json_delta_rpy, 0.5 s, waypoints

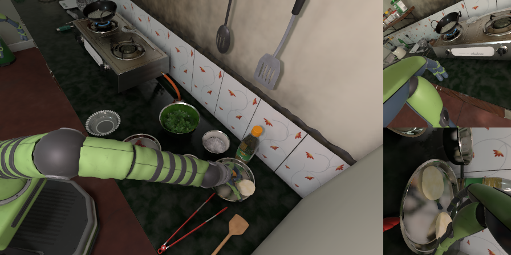R 176 -1047 30, -20 -66 -72, 98 -10 -18, 59, tips 15 -11 143, 15 92 144, 6 34 81. L 517 -66 297, 0 0 -100, -100 0 0, 118, tips 15 27 141, 23 -110 144, 6 -110 144. Camera -156 -846 780, 62 2 -78, 12 -99 7

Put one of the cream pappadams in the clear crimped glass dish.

{"right": {"position": {"x": 0.2, "y": 0.2, "z": -4.4}, "rotation": {"roll": 0.0, "pitch": -0.1, "yaw": 0.0}, "thumb": {"thumb_x": 0.1, "thumb_y": -0.1, "thumb_z": 0.0}, "index": {"index_x": 0.1, "index_y": 0.0, "index_z": 0.0}, "middle": {"middle_x": 0.0, "middle_y": -0.2, "middle_z": 0.7}}, "left": {"position": {"x": 0.0, "y": 0.2, "z": 0.0}, "rotation": {"roll": -0.1, "pitch": -0.1, "yaw": 0.0}}}
